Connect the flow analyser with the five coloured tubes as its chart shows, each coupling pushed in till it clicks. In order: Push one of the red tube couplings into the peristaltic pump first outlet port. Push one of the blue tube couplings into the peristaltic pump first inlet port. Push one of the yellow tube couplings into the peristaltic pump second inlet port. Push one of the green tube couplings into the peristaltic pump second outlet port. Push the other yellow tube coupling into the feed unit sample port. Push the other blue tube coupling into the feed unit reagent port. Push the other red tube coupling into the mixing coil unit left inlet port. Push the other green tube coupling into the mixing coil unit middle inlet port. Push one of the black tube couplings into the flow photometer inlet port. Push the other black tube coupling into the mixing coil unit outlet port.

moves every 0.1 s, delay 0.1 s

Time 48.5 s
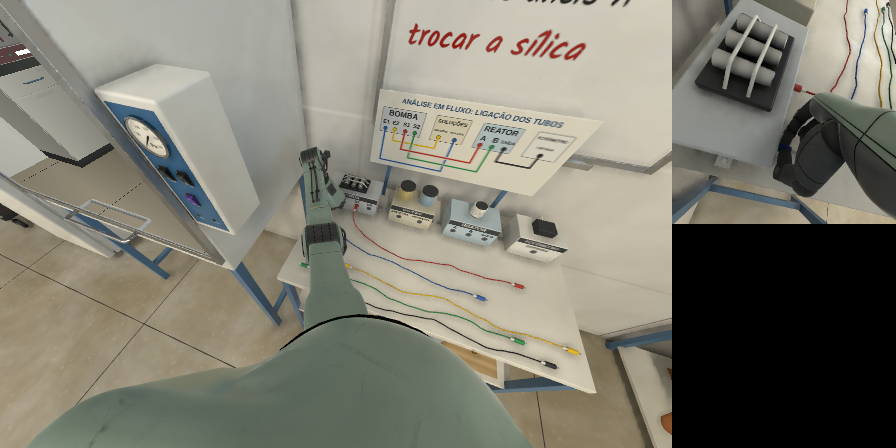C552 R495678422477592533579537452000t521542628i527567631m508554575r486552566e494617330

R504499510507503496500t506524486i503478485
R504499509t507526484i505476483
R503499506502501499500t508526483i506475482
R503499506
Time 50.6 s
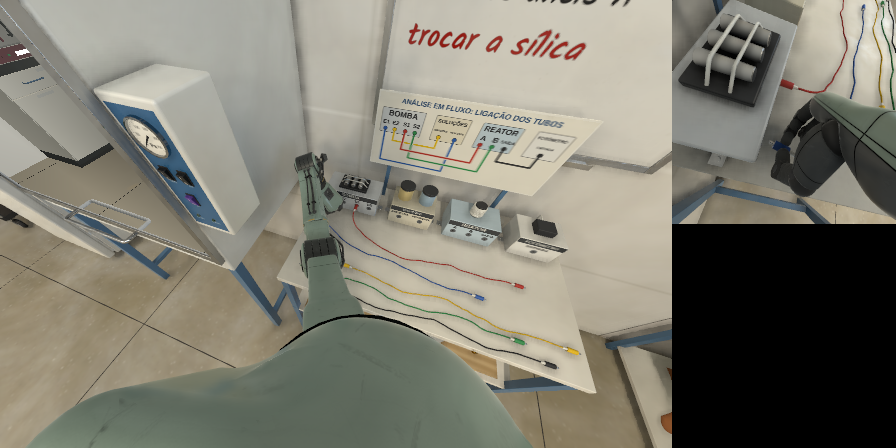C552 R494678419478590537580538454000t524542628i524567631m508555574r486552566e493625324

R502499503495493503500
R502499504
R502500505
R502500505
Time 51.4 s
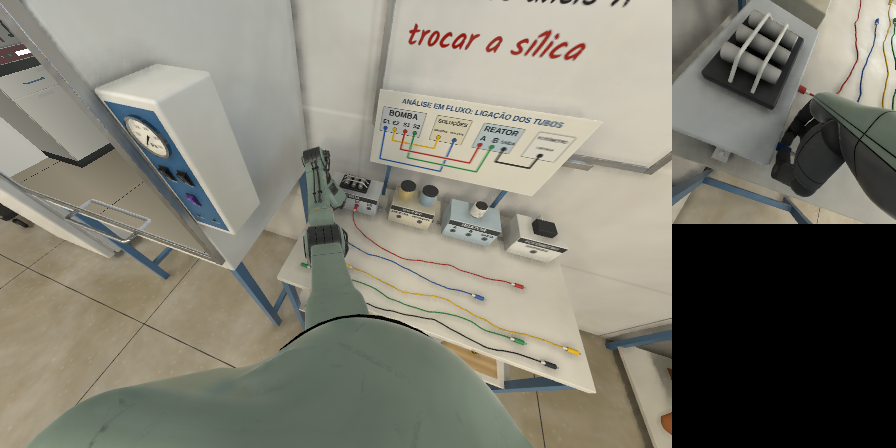C552 R495678421471592527583538459000t523542628i525567631m508554575r486552567e495618330

Rt504522487i502479485
Rt505524485i504477484
Rt505527483i506476482
R502501503
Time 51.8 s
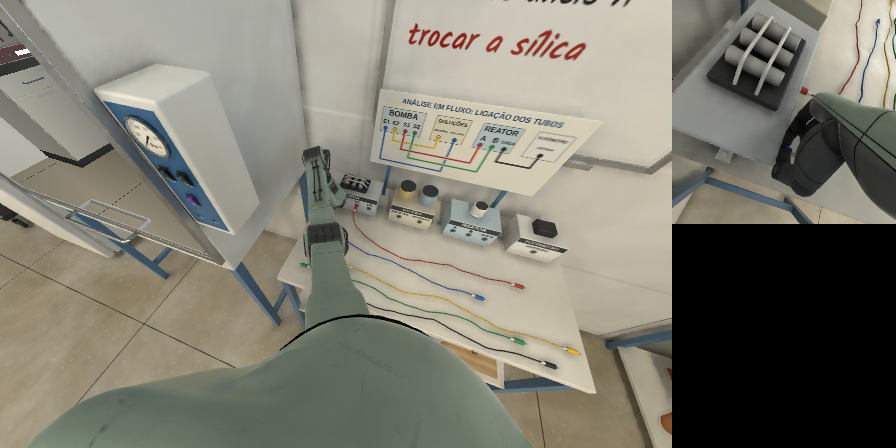C552 R495678422471592528583538459000t523542628i525567631m508554575r486552568e496617330

R503501505
R504500506501501500500
R504500508503502499500
R505501509505503497500
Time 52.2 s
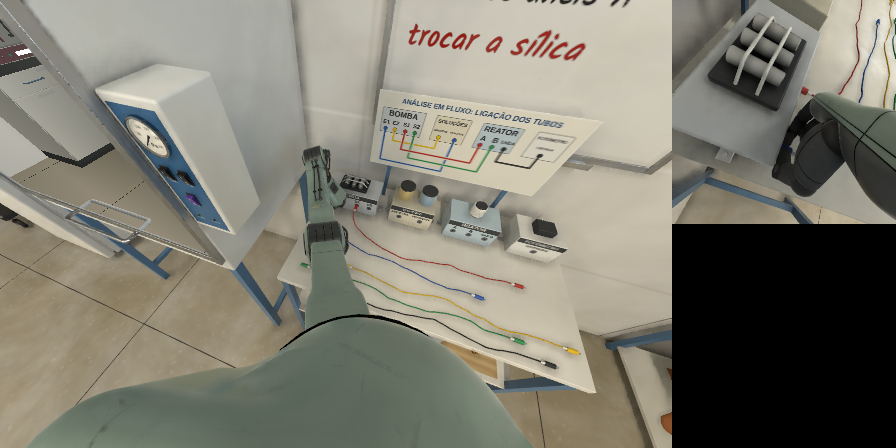C552 R495678423471592528583539459000t523542628i525567631m508554575r486552568e496617331

R505500511508504496500t504525484i506475481
R505500511507503497500
hold
hold
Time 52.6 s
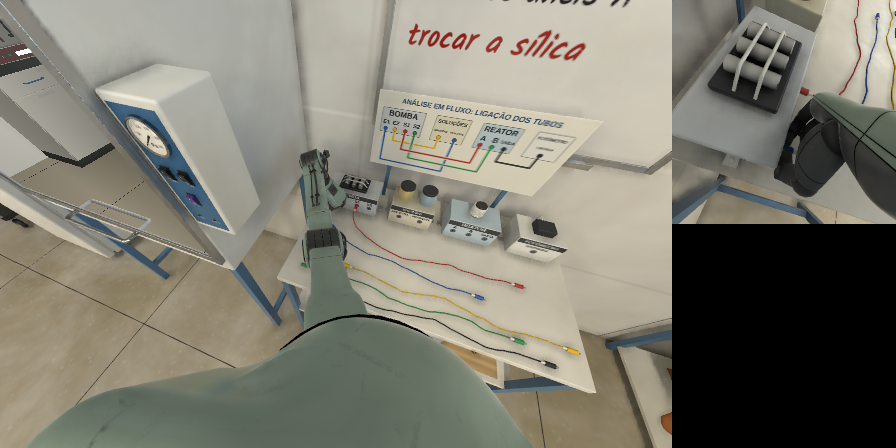C552 R496678425477590537583538458000t520543628i524567631m508554575r486552568e495621328

Rt506524485i506475482
R502500504t503512494i503487493
R501500502t500499500i500499500
R500500501i499500500
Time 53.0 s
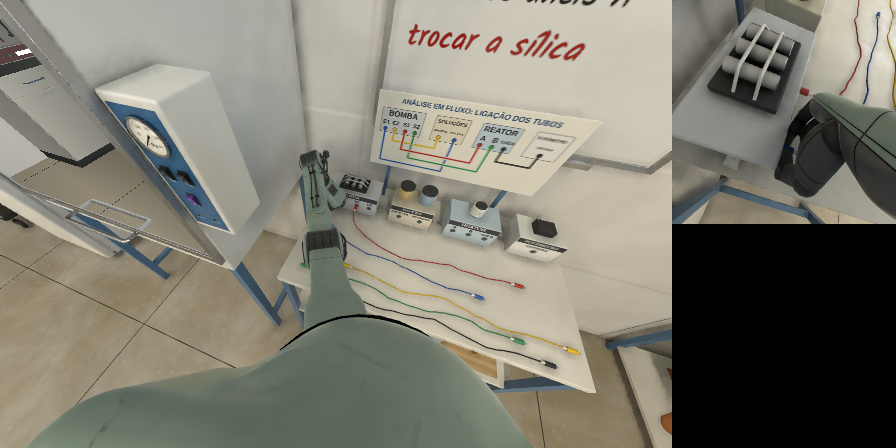C552 R496678424477590538583538459000t520543628i525567631m508554575r486552568e495621327

R499500500i499501500
R498501499t501499500i500501500
Rt501498500i500502500
Rt501494500i499506499m500500501r500499501
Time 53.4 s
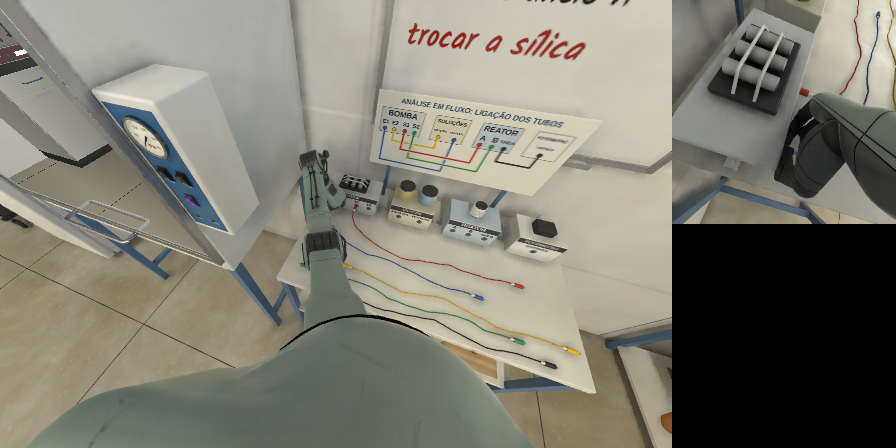C552 R496678424477590538582539459002t519541628i525569632m508554575r486552568e494622326

Rt501492500i498509498m500499506r500498506
Rt502496501m500498509
Rt501500501i499503500m500498509r500499507
Rt501502501i500499501m500500507r500499506
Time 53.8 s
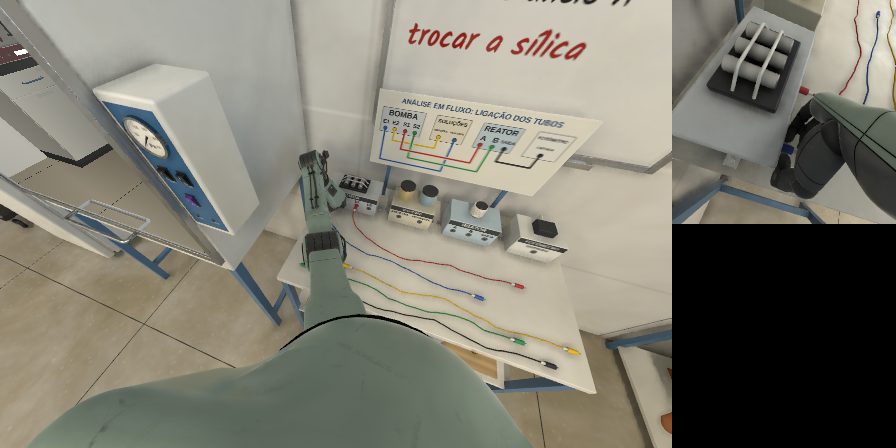C552 R496678424477590538582538459012t521534628i523578630m508553581r486550572e494622326

R501500500m500500505r500499505
Ri500499500
Rr500500502
R499498495
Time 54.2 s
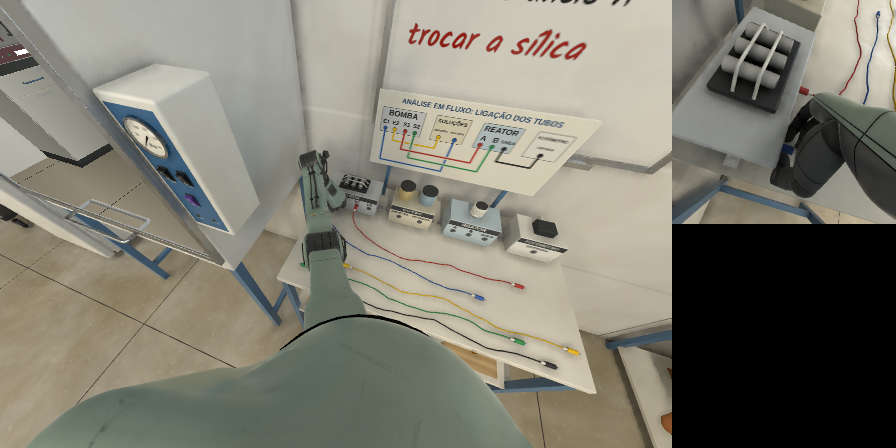C552 R496678424477590538582538458010t522536629i523577631m508552589r486549579e494622326

R496494487
R495492479501497499500t501498500i500502500
R496492475501491498500
R498494472501488497500t500498500
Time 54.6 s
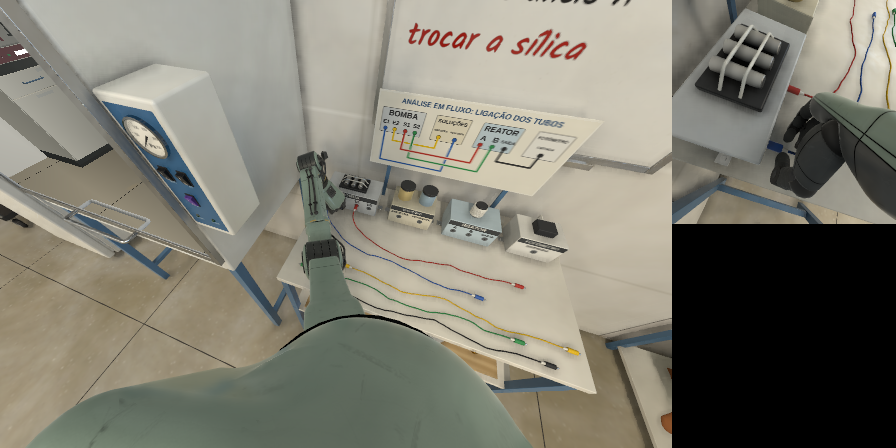C552 R495676418477590538583538460010t522536629i523577631m508552589r486549580e494628321

R502495472502486496500
R505497472502484496500
R507499473502483496500
R509500474502483496500
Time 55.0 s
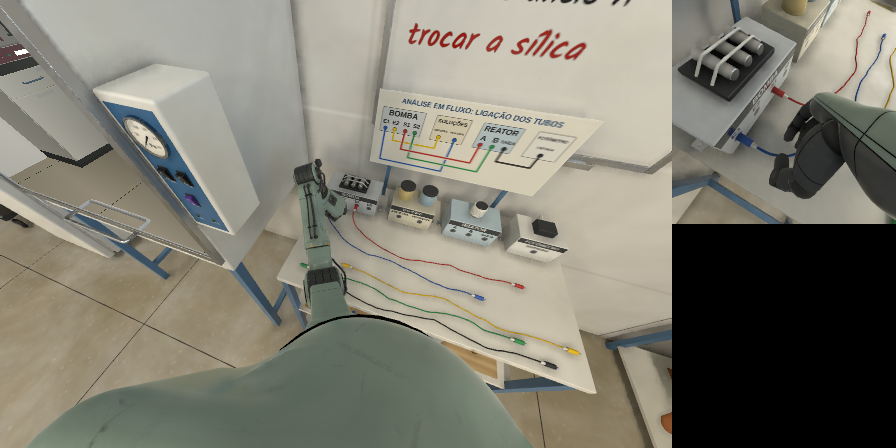C552 R495673406474590535592534480012t522534629i523579631m508552589r486549580e495641308

R510501476502483496500
R511501477502483496500
R511502477502484496500
R510502477502484496500
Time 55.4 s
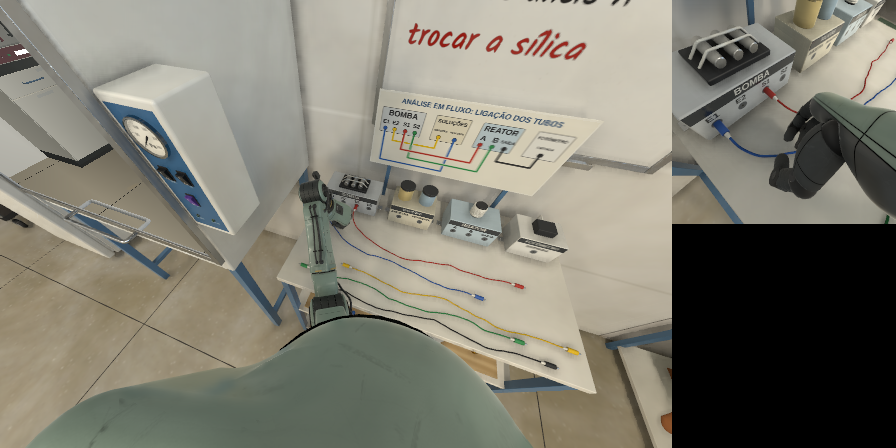C552 R499673394471590531596529507012t522534629i523579631m508552589r486549580e499651294

R509501478502484496500
R510501479502484496500
R510502479502484496500
R510502479502484497500
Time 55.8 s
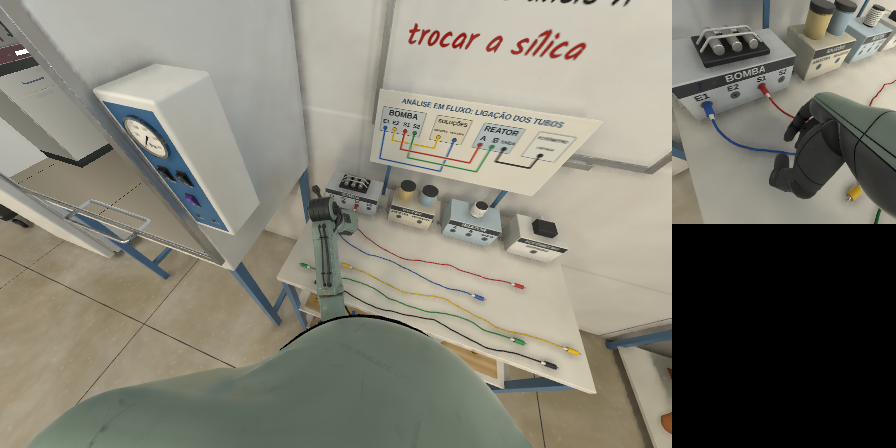C552 R504674384469591527592522531012t522534629i523579631m508552589r486549580e503657281

R510501479502484497500
R510501478502483496500
R509502478502483496500
R510502478503484496500
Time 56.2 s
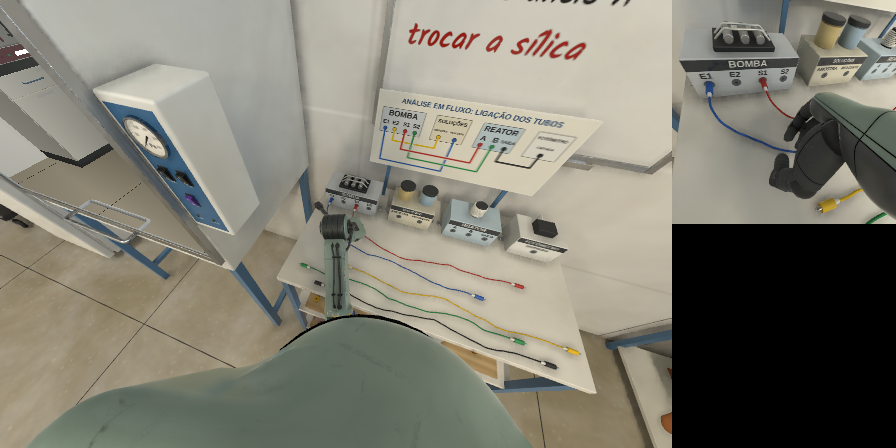C552 R508675374468592521582516555012t522534629i523579631m508552589r486549580e506662268

R510502478503484496500
R510502477502484496500
R510503476502484497500
R510505476502484497500
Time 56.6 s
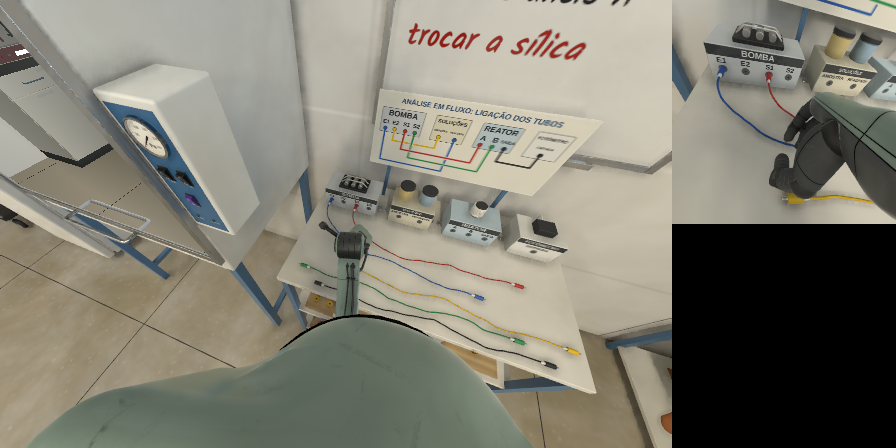C552 R512675364469594517566508575012t522534629i523579631m508552589r486549580e507664255

R510506474502484496500
R509507474502485496500
R508509476502486497500
R506510480501489497500
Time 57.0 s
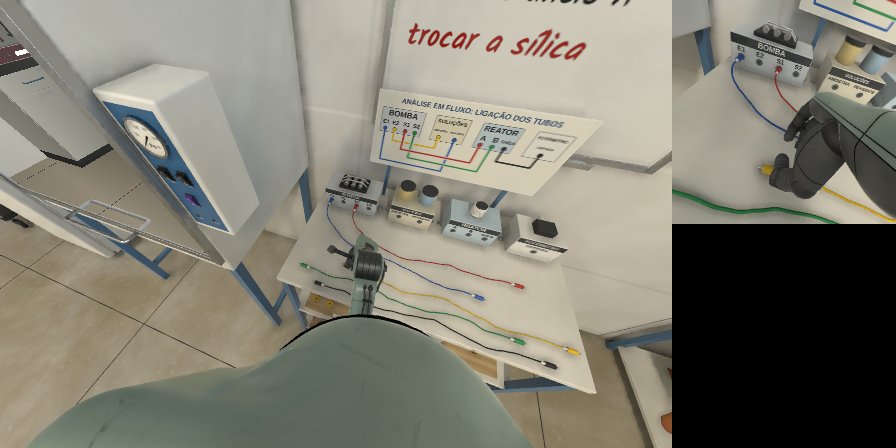C552 R517678353471595513546502589012t522534629i523579631m508552589r486549580e506664242

R503506489500494498500
R501502497
hold
hold
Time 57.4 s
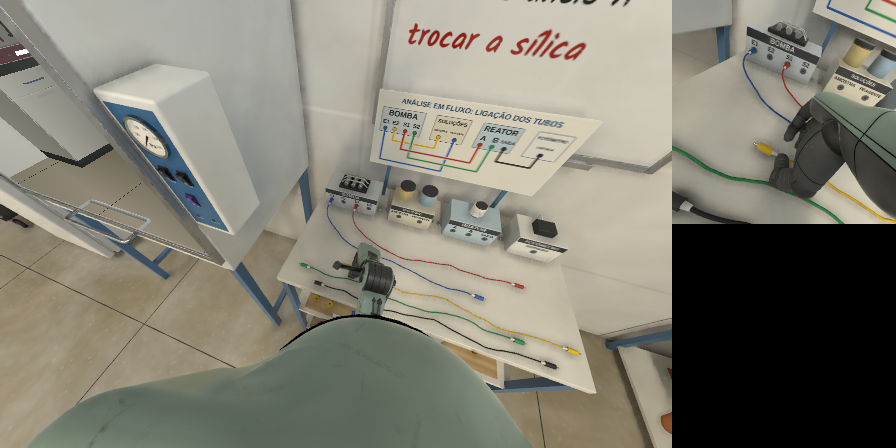C552 R519681347473596511536500593012t522534629i523579631m508552589r486549580e504664237

R491503504500501501500
R483507506500502501500
R486512505500502500500
R494514502t500502500i500498500
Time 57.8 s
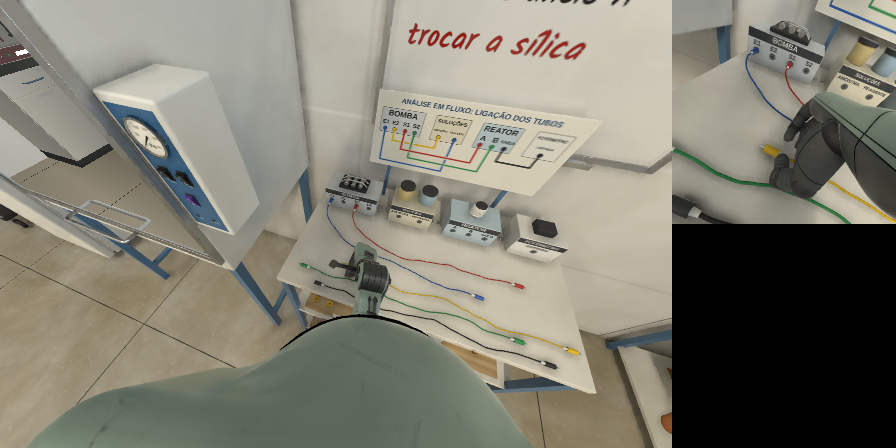C552 R515682348472595511538500593012t522534629i523579631m508552589r486549580e504664236

R498512500t500505500i500495500
R499509500
R500505500i501495500
Ri501495500
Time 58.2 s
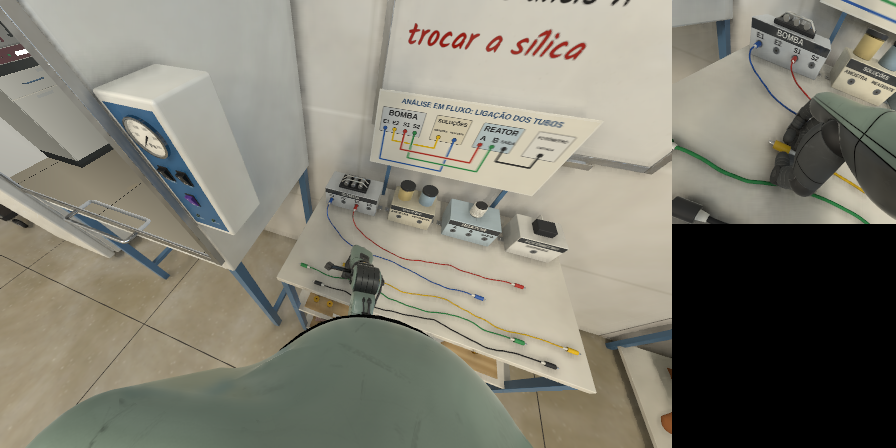C552 R513687349472595511538500592007t522538629i524575631m508552589r486549580e504664234

Ri501495500
Rt499502500i500495500
Ri500495500
Rt500500499i500499499
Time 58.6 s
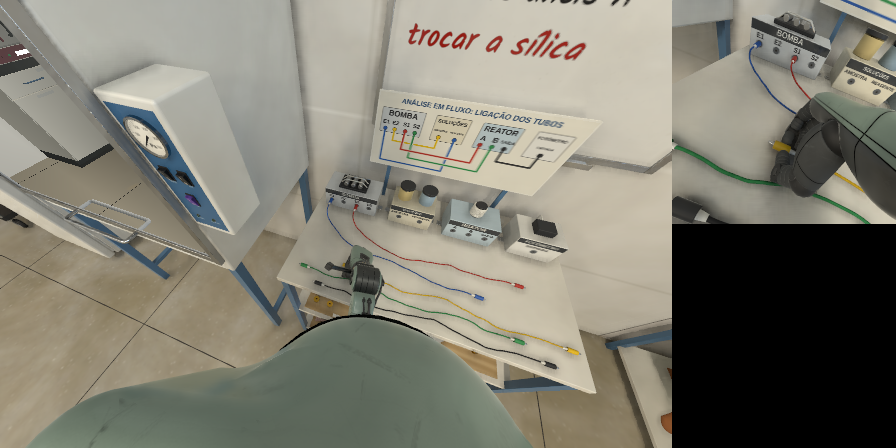C552 R513687349472595511538500592003t523539628i525569631m508552589r486549580e504664234

Rt501503498i501496497m500500498r500500497
Rt501507497i502494496m500500496r500500496
R500500500t501510496i502491495
R500489500500503501500t502518492i503484491m500500496r500500497
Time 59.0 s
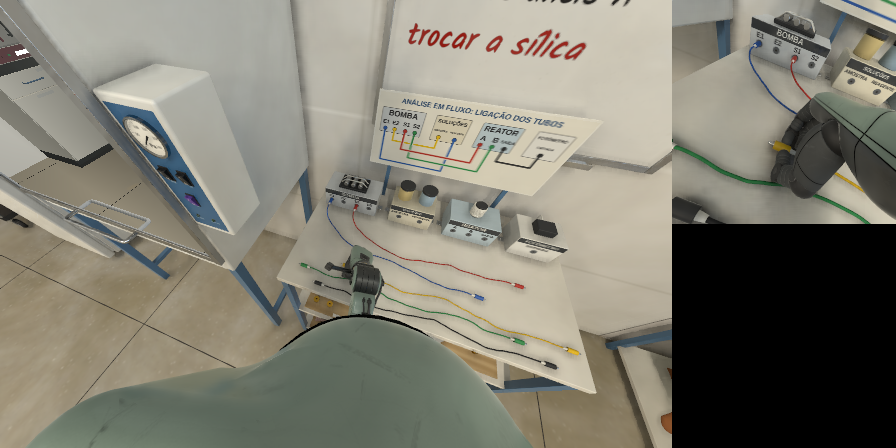C552 R513688349472595511538500592001t523540627i525568630m508552587r486549577e504664234

R500478501501508503500t502521489i503481487m500500496r500500497
R499473505501512504500t502516492i503484491m500500496r500500497
R498473509501515505500t502517492m500500496r500501497
R496477515501517505500t503519490i503481489m500500496r500501497
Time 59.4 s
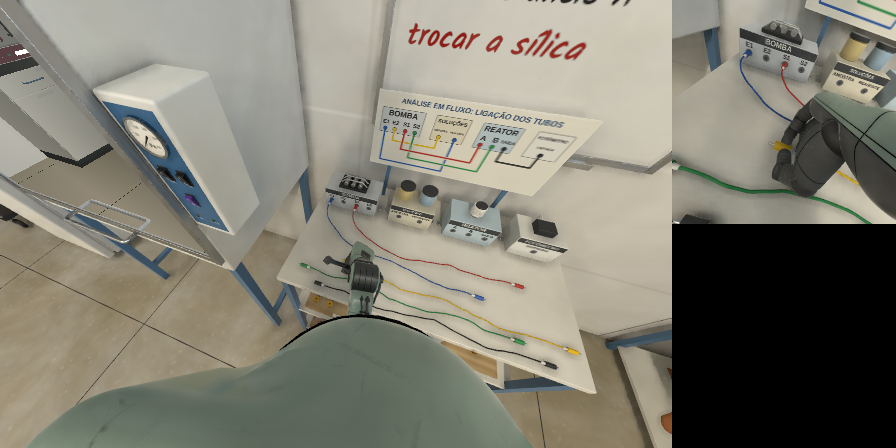C552 R513680350470594516549501587000t522542627i525567629m508552582r486549573e505664236

R494484521501517505500t504522488i505479487m500500496r500501497
R494490524501517504500t504525486i505477485m500501497r500501497
R494495524501517504500t505526485i505476484r500501497
R493498523501517504500m500502499r500501498
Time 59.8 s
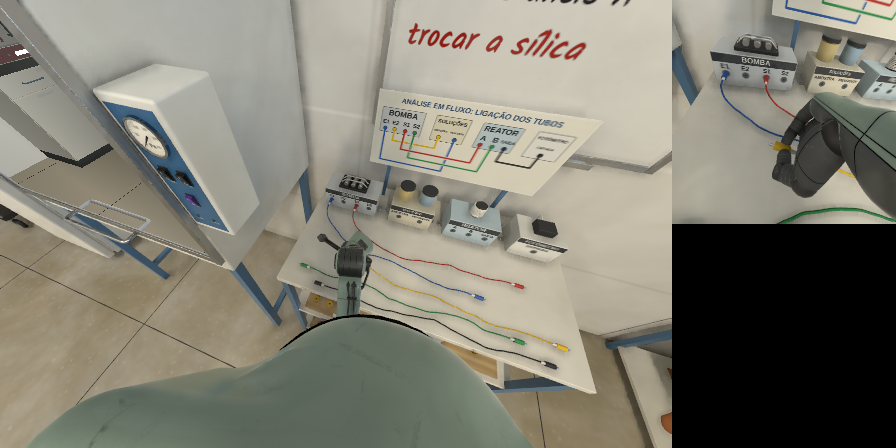C552 R511672359469591526570504571000t522542628i525566630m508552577r486550570e507664246

R493500523501517503500i506476483r500501499
R493500523501518502500
R493500523500518502500
R493500524499518502500
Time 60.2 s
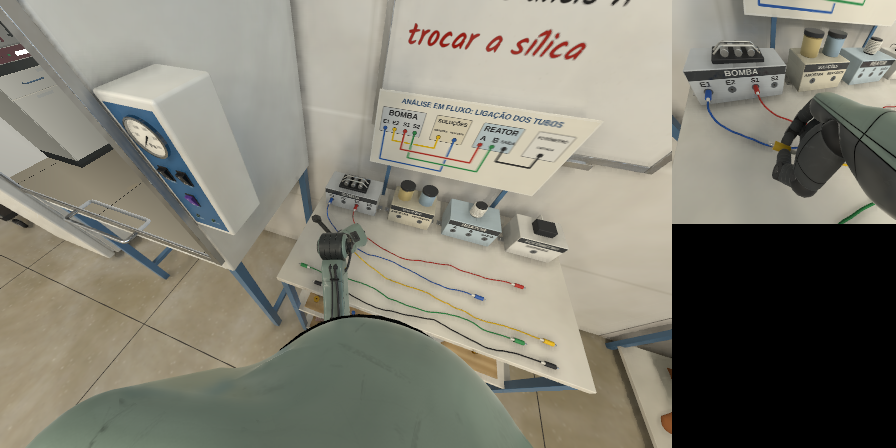C552 R508671370472590535586507550000t522542628i525566630m508554576r486551568e505663257

R494500523499518501500
R494500523498517501500
R494501523498517501500
R494501524497517501500
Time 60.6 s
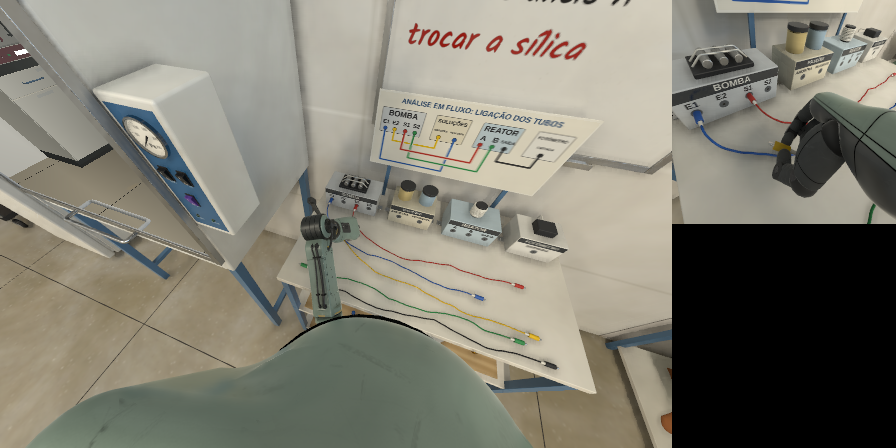C552 R506672381481590540597510524000t522542628i525566630m508554576r486552568e501660272

R495501525496517501500
R496502525496517501500
R497503525495517502500
R499504526495517502500
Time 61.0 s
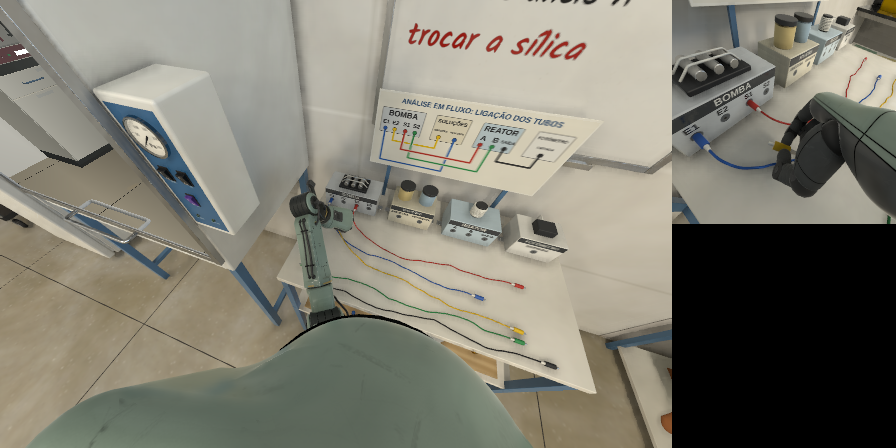C552 R504673391490591539599512497000t522542628i525566630m508554576r486552568e496653289

R501504527495517502500
R503505526495515502500
R505506524495513503500
R505506522496512503500
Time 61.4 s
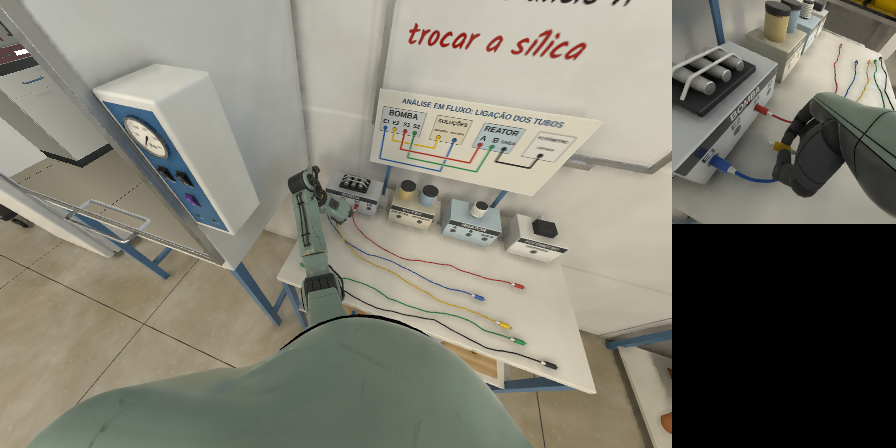C552 R504675403497594534595514470000t522542628i525566630m508554576r486552568e493641308

R507506521496511502500
R506506517497508502500
R503503509
hold
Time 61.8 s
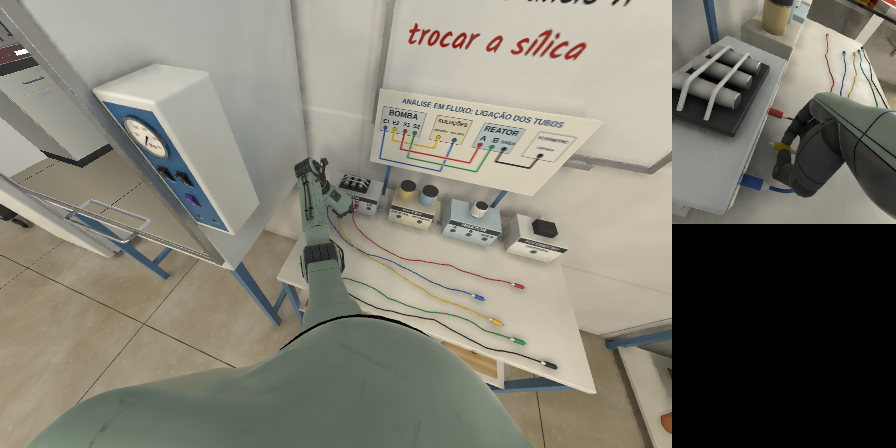C552 R507678412499596528588514454000t522542628i525566630m508554576r486552568e493627322

Rt505524486i505479485m500500499r500500499
Rt504520488i504482488m500500498r500501498
R501500501500501500500t504516491i503485491m500501497
R502501505499502500500t503512494i502489494
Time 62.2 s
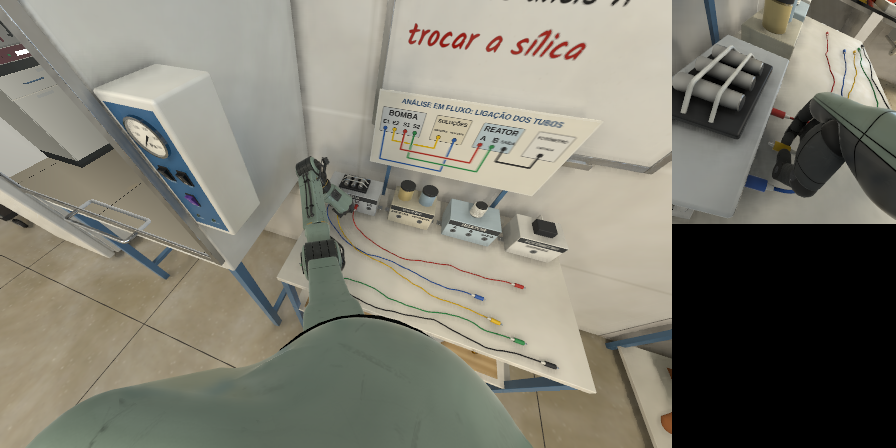C552 R507678413498596528587515454000t522542628i525566630m508554575r486552567e493626323

R502500508498502501500m500500501
R502499507t503514493i502488493r500500501
R502499506t503513493
R502500505t503512494i502489494
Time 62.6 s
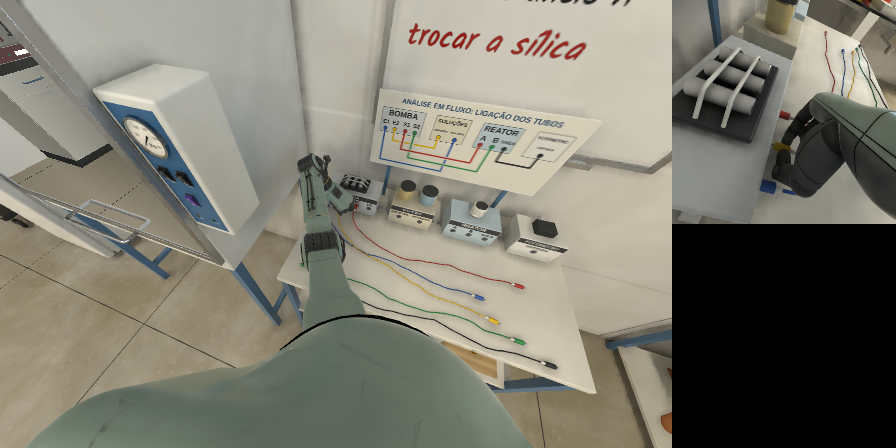C552 R508678415498596526586515451000t522541628i525567630m508555574r486552566e494621327

R502500505t503514493i503488493
Rt503517492i503485491
Rt503519490i503483489m500499501
R501499503t504521488i502480487
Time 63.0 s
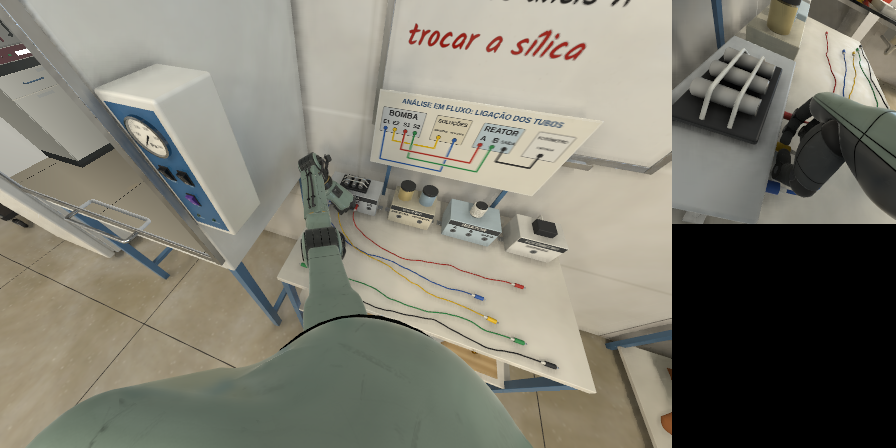C552 R508679417498597526586515451000t522541628i528567631m508555575r486552567e494620328

Rt505524486i503478485r500499501
Rt506526484i506476483
hold
hold
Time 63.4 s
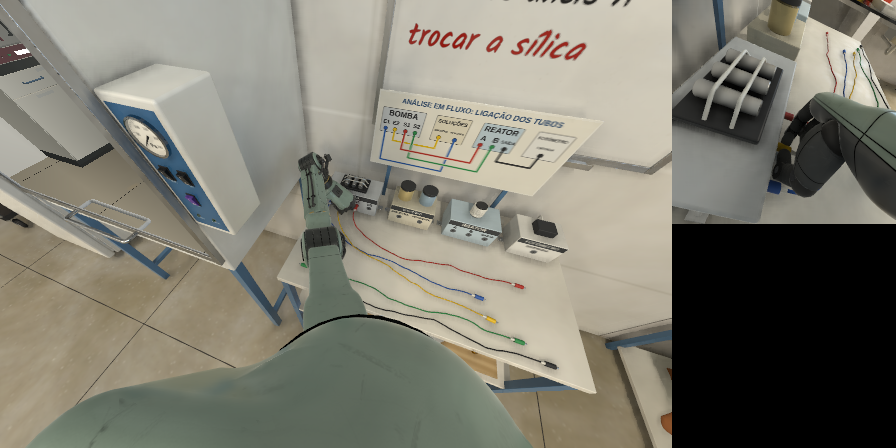C552 R508678417498596526586515452000t522542628i525567631m508554576r486552567e494619328

R502500503500501500500
R503500505
R504499506501500500500
R505499508503500499500
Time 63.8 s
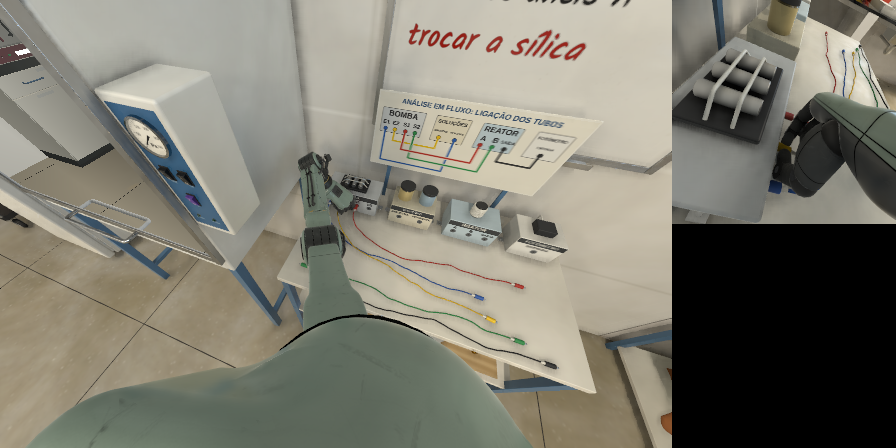C552 R509678417499596526586514451000t522542628i525567631m508554576r486551568e494618329

R505500510505501498500
R505499510505501497500t505525484i506476481
R504499508503501498500
hold
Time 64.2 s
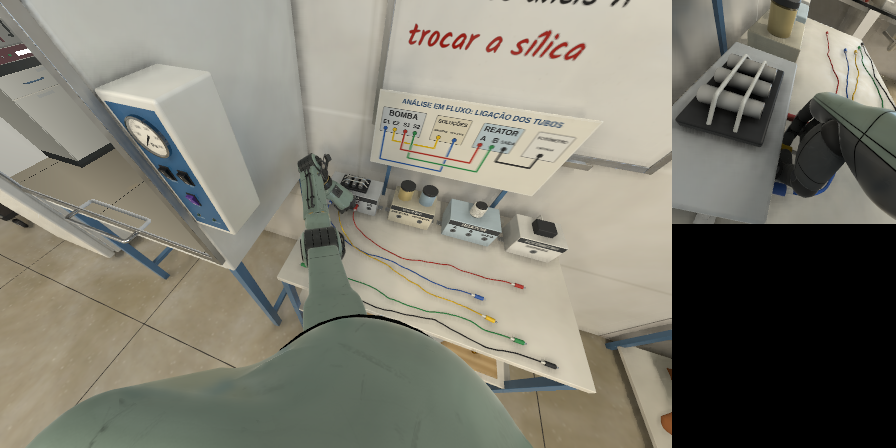C552 R509678419502595531586514451000t520542628i525567631m508554576r486551568e493620328

R503499507501500500500
hold
R502499506
Rt506519489i505480487
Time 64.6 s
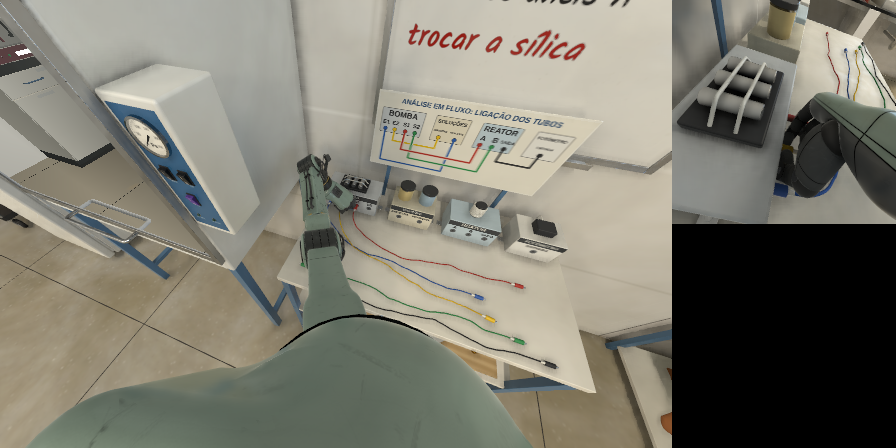C552 R510678419503595532586514451000t518543627i525567631m508554576r486551568e493620328

R502499504t502507497i501493496
R501500502t500499500i500499500
R499500500i500501500
Rt501499500
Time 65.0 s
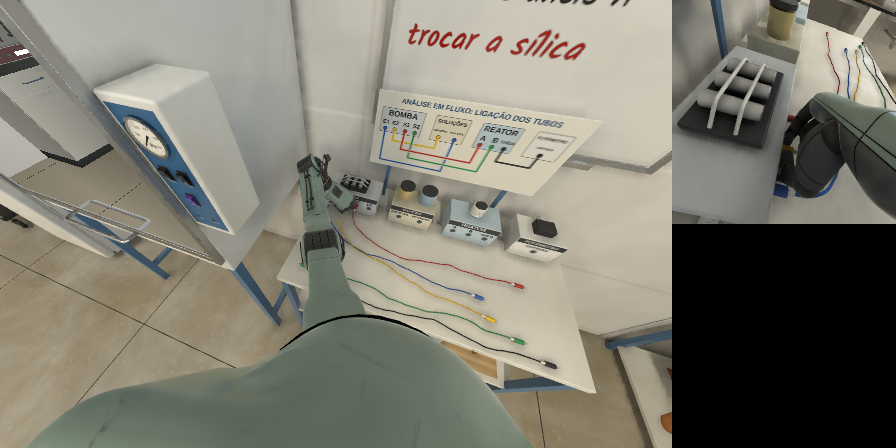C552 R510678419503594533586515451000t517541628i524568631m508554576r486551568e493621327

R499501499t501499500i500501500
Rt501497500i500503500
Rt501493501i499508499m500499504r500499503
Rt503493501i499509499m500499507r500497507
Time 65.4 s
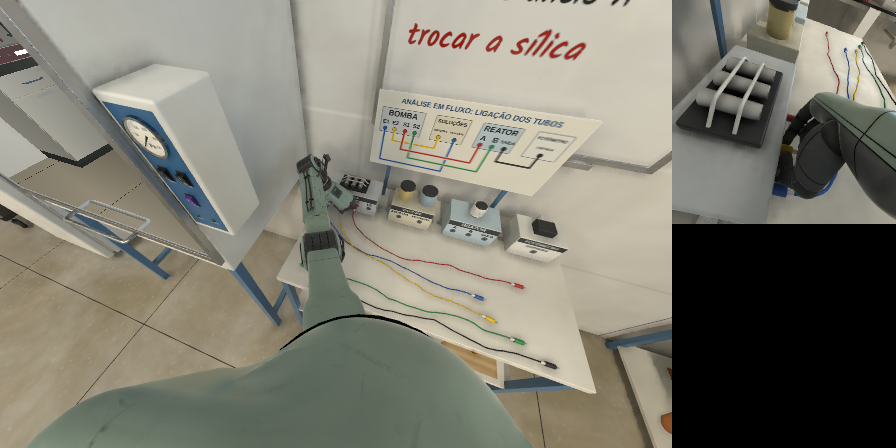C552 R509678419502594533586515451004t519539628i524571631m508554576r486551568e493621327

Rt503497501i499505500m500500507r501497508
Rt503501500i500501500m500500507r500499507
R501500500t501502500i500499500m499500507r500500505
hold
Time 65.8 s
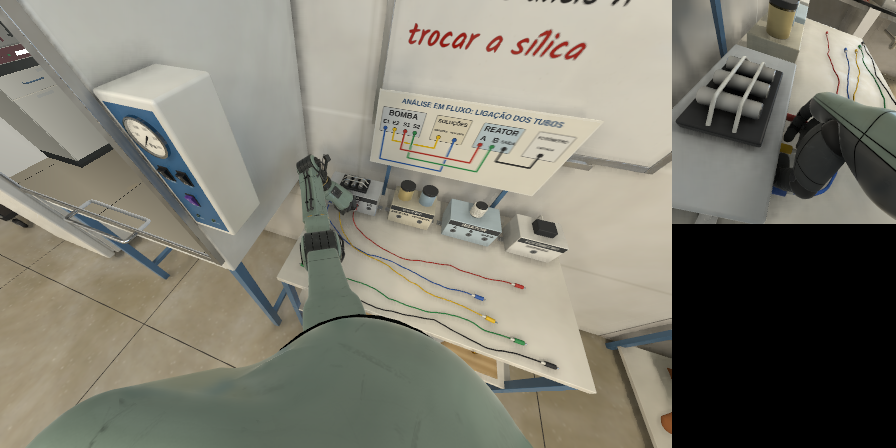C552 R509678419502594533586515451011t522535629i523577631m508553585r487548577e493621327

Rr500500502
Rm500500501
R499498495
R495495485
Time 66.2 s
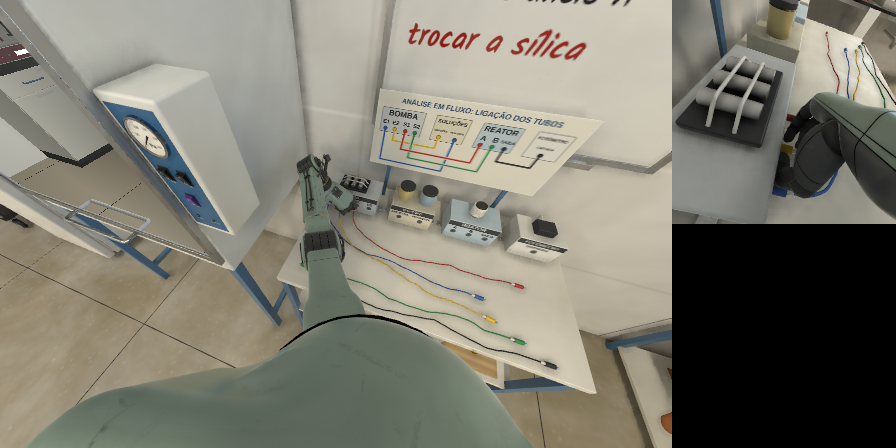C552 R509678418503594533586515451010t522536629i523577630m508552589r486549579e493621327

R492495478500497500500t500498500i500502500
R491494477500492499500
R491494476500489499500i500501500
R490496475501486499500
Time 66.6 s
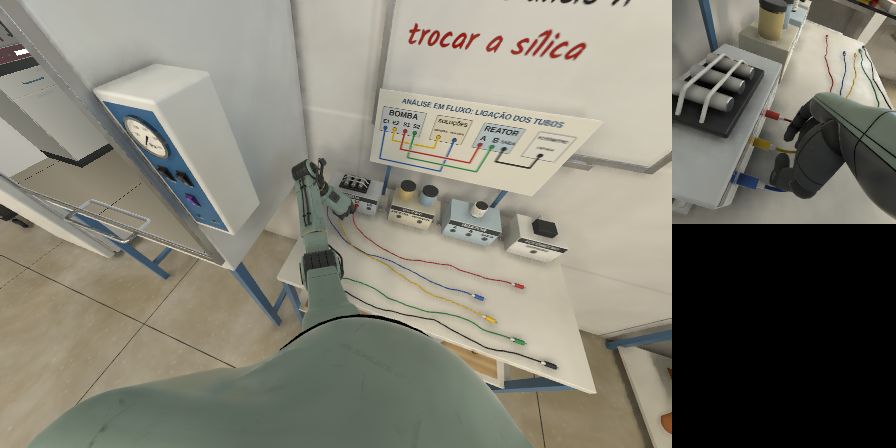C552 R506675409500594533590514458012t522535629i523579631m508552589r486549580e492632318

R490496472501484498500
R489496471500482497500
R488498473500482498500
R488500474500482498500
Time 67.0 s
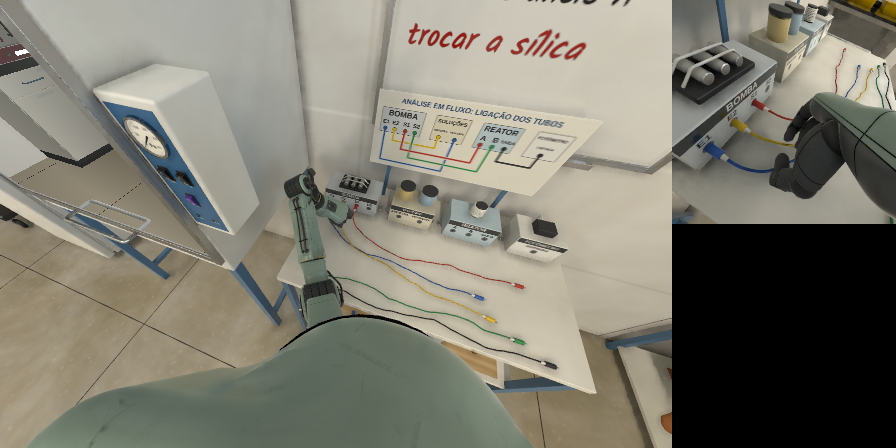C552 R501674397494594533598512483012t522534629i523579630m508552589r486549580e492645303

R488500475500482498500
R488500476500482498500
R488501477501482498500
R488502477501482499500
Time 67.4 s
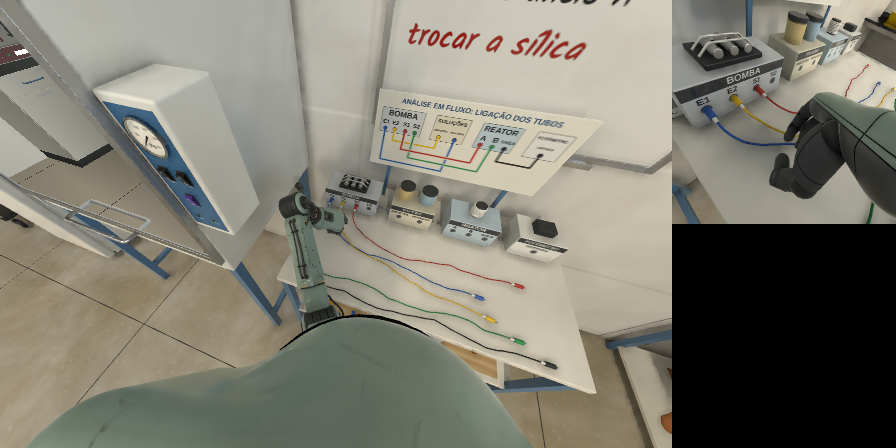C552 R495673386488594531599509511012t522534629i523579630m508552589r486549580e494654288

R488502478500482499500
R488502478500482498500
R488502478500482498500
R488502478501482499500
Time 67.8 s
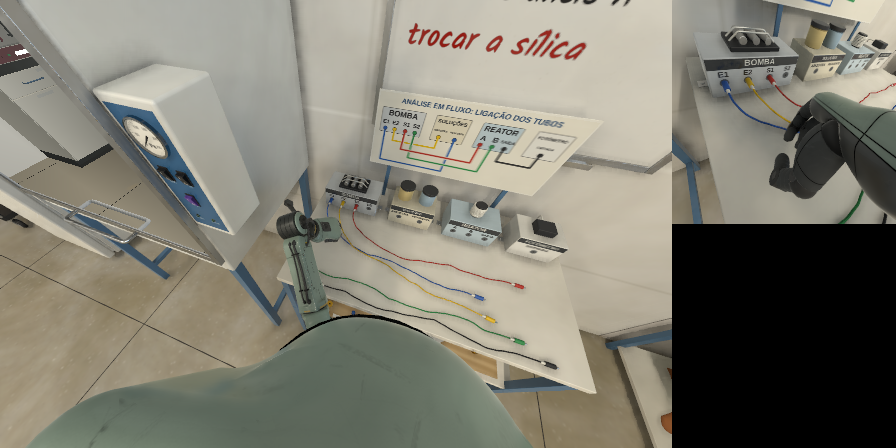C552 R489674375482594528592506538012t522534629i523579630m508552589r486549580e497659274

R488501478501483499500
R488502477500483499500
R487503476500482499500
R487503476501482499500
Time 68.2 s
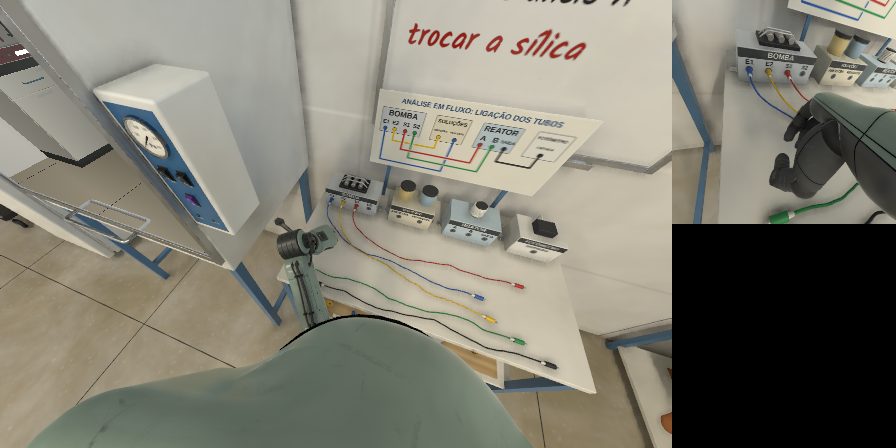C552 R484675365477595523579504562012t522534629i523579630m508552589r486549580e500663261

R487503476501482499500
R486505474500482498500
R485508473500482498500
R486509475500484499500
